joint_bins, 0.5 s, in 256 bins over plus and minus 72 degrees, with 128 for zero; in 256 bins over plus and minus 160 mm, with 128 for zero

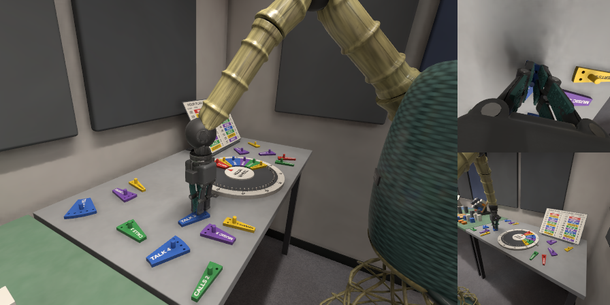R joints 137 -16 26 103 -12 -33 142, 658 116 25, -1 1 -100, -97 22 1, 11. Torso joints 561. Camera 353 644 417, 36 -87 -33, -92 -40 5

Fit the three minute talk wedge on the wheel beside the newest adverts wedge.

136 134 130 131 128 122 128 0 127
